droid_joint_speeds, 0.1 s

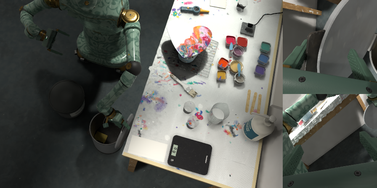R joints 31 47 -5 144 -84 60 -33, 435 -93 793, 6 99 -8, 89 -9 -45, 110. L joints 122 26 -131 66 -141 91 14, 747 394 574, 19 69 -70, -11 -69 -71, 74. Torso joints 17. Camera 1225 527 2380, -37 -5 -93, -30 95 7

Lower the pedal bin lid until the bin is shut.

[-0.02, 0.01, 0.03, 0.02, 0.01, 0.00, 0.00, 0.00, 0.17, -0.20, 0.00, 0.52, -0.13, 0.28, 0.35, 0.42, 0.000]
